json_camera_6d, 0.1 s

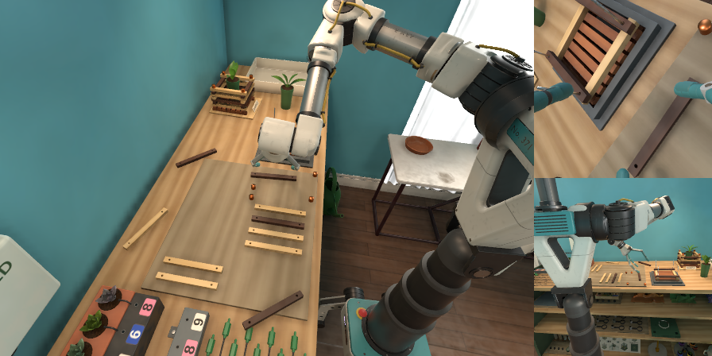R 31 -73 950, 4 8 100, -9 99 -8, 119, tips 0 -65 199, 57 33 199, -58 33 199. Base. Camera 721, 3 -70 -71
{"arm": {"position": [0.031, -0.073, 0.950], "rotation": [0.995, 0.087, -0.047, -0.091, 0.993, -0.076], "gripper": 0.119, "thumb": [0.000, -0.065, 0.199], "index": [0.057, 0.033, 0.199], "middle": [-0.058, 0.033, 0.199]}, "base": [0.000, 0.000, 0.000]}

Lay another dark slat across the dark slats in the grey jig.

{"arm": {"position": [0.032, -0.064, 0.951], "rotation": [0.995, 0.083, -0.051, -0.094, 0.958, -0.272], "gripper": 0.098, "thumb": [0.000, -0.053, 0.199], "index": [0.047, 0.027, 0.199], "middle": [-0.046, 0.027, 0.199]}, "base": [0.000, 0.000, 0.000]}
